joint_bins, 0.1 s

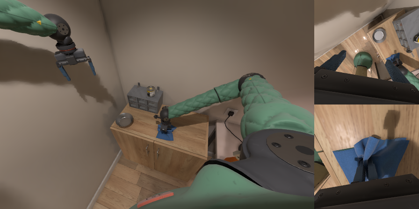R joints 67 58 -111 113 59 -59 19, 570 -320 14, 1 0 -100, 73 -68 1, 9. L joints 130 24 -134 101 -55 63 -126, 779 81 524, 0 0 -100, 0 -100 0, 110. Torso joints 883. Camera 138 -39 844, 63 -31 -71, -44 -90 0

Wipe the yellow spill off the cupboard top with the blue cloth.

127 129 128 131 125 127 131 11 128 128 128 128 128 128 128 255 128
